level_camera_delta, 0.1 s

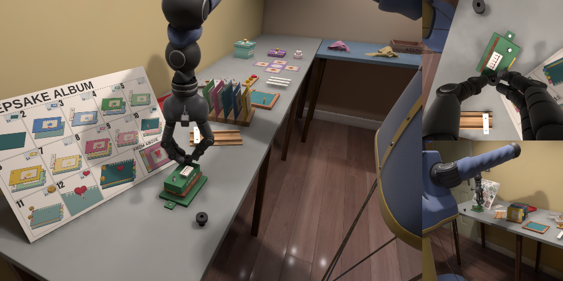R -57 415 586, 0 100 1, -100 0 0, 15, tips 0 -19 176, 15 18 178, -15 18 177. Base. Camera 509, 1 54 84, 100 -1 0

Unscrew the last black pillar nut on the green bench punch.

R499501500500487500485t500503499i500498499m500498500 B500500500
